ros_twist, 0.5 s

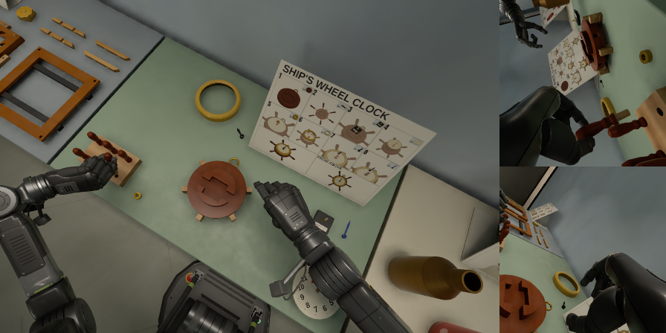R 424 72 204, 28 50 -82, 39 72 57, 29, tips 15 16 124, 15 77 126, 6 44 74, -10 40 66, -22 39 60. L 318 480 133, 88 20 -43, -24 97 -5, 6, tips 15 -32 124, 16 -61 125, 6 -44 64, -10 -41 56, -22 -41 52. Base. Camera 285 68 788, 30 11 -95, 49 -87 6

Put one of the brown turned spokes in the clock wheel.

right_twist: {linear: {x: 0.000, y: 0.000, z: 0.000}, angular: {x: 0.00, y: 0.00, z: 0.00}}
right_gripper: {position: 0.029}
right_thumb: {thumb_x: 0.000, thumb_y: 0.000, thumb_z: 0.000}
right_index: {index_x: 0.000, index_y: 0.000, index_z: 0.000}
right_middle: {middle_x: 0.000, middle_y: 0.000, middle_z: 0.000}
right_ring: {ring_x: 0.000, ring_y: 0.000, ring_z: 0.000}
right_little: {little_x: 0.000, little_y: 0.000, little_z: 0.000}
left_twist: {linear: {x: 0.078, y: -0.034, z: 0.007}, angular: {x: -0.29, y: 0.60, z: -0.20}}
left_gripper: {position: 0.000}
left_thumb: {thumb_x: 0.000, thumb_y: 0.000, thumb_z: 0.000}
left_index: {index_x: 0.000, index_y: 0.000, index_z: 0.000}
left_middle: {middle_x: 0.000, middle_y: -0.002, middle_z: -0.001}
left_ring: {ring_x: 0.001, ring_y: -0.003, ring_z: -0.001}
left_little: {little_x: -0.001, little_y: -0.002, little_z: -0.002}
cmd_vel: {linear: {x: 0.000, y: 0.000}, angular: {z: 0.000}}
